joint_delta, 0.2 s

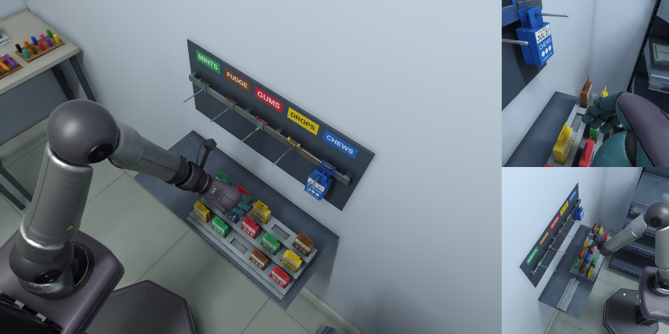R joints 36 32 17 123 72 -43 9, 464 -264 246, 53 -14 -84, -26 -97 0, 67, tips 15 6 125, 21 88 125, 4 88 126, -12 88 121, -28 90 109. Torso joints 792. Base. Camera 6 -471 1144, 52 20 -83, 42 -91 4

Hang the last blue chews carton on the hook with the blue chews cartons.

R452598506500444430613501t500500500i500500500m500501500r500499500l500499500
